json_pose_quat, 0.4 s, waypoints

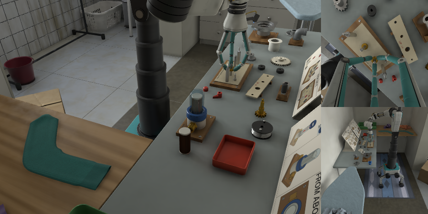R 384 -121 870, 0 0 -100, 26 -96 0, 16, tips 0 -14 199, 13 7 199, -13 8 199. Base. Camera 543 -1125 1377, -34 76 -56, 92 38 -5
{"arm": {"position": [0.384, -0.121, 0.870], "rotation": [0.000, -0.991, -0.133, 0.002], "gripper": 0.016, "thumb": [0.000, -0.014, 0.199], "index": [0.013, 0.007, 0.199], "middle": [-0.013, 0.008, 0.199]}, "base": [0.000, 0.000, 0.000]}

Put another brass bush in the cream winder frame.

{"arm": {"position": [0.385, -0.120, 0.847], "rotation": [0.001, -0.991, -0.133, 0.001], "gripper": 0.002, "thumb": [0.000, -0.004, 0.196], "index": [0.000, 0.000, 0.194], "middle": [0.000, 0.000, 0.194]}}
